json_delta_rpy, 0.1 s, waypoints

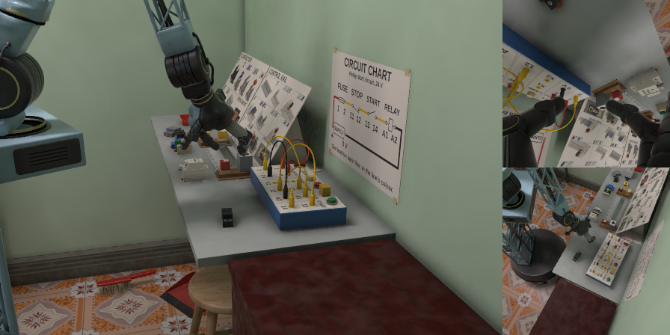R 545 -147 146, 52 17 -84, -33 94 -1, 64, tips 0 -44 169, 30 124 157, 0 42 172, -30 124 157. Camera -226 -1225 565, 58 74 -34, 79 -62 0

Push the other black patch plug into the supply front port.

{"arm": {"position": {"x": -22.5, "y": 6.3, "z": 19.9}, "rotation": {"roll": -2.8, "pitch": 8.3, "yaw": -0.2}, "thumb": {"thumb_x": 0.0, "thumb_y": -0.2, "thumb_z": 0.0}, "index": {"index_x": 0.0, "index_y": -0.6, "index_z": 0.7}, "middle": {"middle_x": 0.0, "middle_y": -0.4, "middle_z": 0.0}, "ring": {"ring_x": 0.0, "ring_y": -0.4, "ring_z": 0.6}}}
